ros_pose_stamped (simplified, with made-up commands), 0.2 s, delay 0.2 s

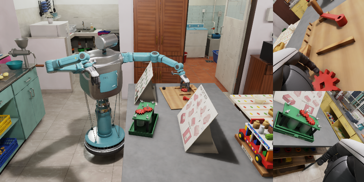R 490 -331 245, 0 1 -100, 100 0 0, 42, tips 15 8 125, 15 86 125, 6 43 74. L 654 517 26, 0 0 -100, -100 4 0, 47, tips 15 -4 125, 15 -89 126, 6 -44 74. Base. Camera 1803 -1050 854, -70 59 -41, 65 76 -1
right_pose: {position: {x: 0.4896, y: -0.3308, z: 0.2453}, orientation: {x: -0.708, y: -0.706, z: -0.004, w: 0.001}}
right_gripper: {position: 0.0415}
right_thumb: {thumb_x: 0.0152, thumb_y: 0.0079, thumb_z: 0.1246}
right_index: {index_x: 0.0148, index_y: 0.0855, index_z: 0.1253}
right_middle: {middle_x: 0.0059, middle_y: 0.0434, middle_z: 0.0745}
left_pose: {position: {x: 0.6540, y: 0.5167, z: 0.0257}, orientation: {x: 0.694, y: -0.719, z: 0.000, w: 0.002}}
left_gripper: {position: 0.0473}
left_thumb: {thumb_x: 0.0150, thumb_y: -0.0043, thumb_z: 0.1245}
left_index: {index_x: 0.0150, index_y: -0.0893, index_z: 0.1257}
left_middle: {middle_x: 0.0063, middle_y: -0.0438, middle_z: 0.0742}
base: {forward: 0.0000, left: 0.0000, turn_left: 0.000}

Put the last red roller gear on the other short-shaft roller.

right_pose: {position: {x: 0.4897, y: -0.3308, z: 0.2452}, orientation: {x: -0.708, y: -0.706, z: -0.004, w: 0.001}}
right_gripper: {position: 0.0416}
right_thumb: {thumb_x: 0.0153, thumb_y: 0.0072, thumb_z: 0.1246}
right_index: {index_x: 0.0156, index_y: 0.0859, index_z: 0.1253}
right_middle: {middle_x: 0.0059, middle_y: 0.0429, middle_z: 0.0750}
left_pose: {position: {x: 0.6538, y: 0.5163, z: 0.0248}, orientation: {x: 0.695, y: -0.719, z: 0.000, w: 0.002}}
left_gripper: {position: 0.0379}
left_thumb: {thumb_x: 0.0151, thumb_y: -0.0104, thumb_z: 0.1245}
left_index: {index_x: 0.0151, index_y: -0.0832, index_z: 0.1257}
left_middle: {middle_x: 0.0063, middle_y: -0.0439, middle_z: 0.0743}
base: {forward: 0.0001, left: -0.0002, turn_left: 0.000}
